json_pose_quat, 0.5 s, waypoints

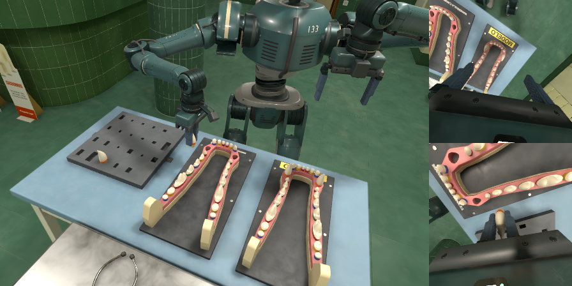R 380 -291 98, 0 0 -100, 91 -41 0, 19. L 416 100 320, 0 0 -100, 0 100 0, 110. Base. Camera 1074 -199 677, -76 -2 -64, -8 99 6
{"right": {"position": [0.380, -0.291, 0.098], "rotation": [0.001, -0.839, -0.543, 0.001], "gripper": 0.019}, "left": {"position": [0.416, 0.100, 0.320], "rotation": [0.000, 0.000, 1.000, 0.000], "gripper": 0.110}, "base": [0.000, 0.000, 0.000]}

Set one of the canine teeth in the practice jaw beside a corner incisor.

{"right": {"position": [0.375, -0.224, 0.093], "rotation": [-0.001, -0.566, -0.824, -0.003], "gripper": 0.000}, "left": {"position": [0.417, 0.100, 0.320]}}
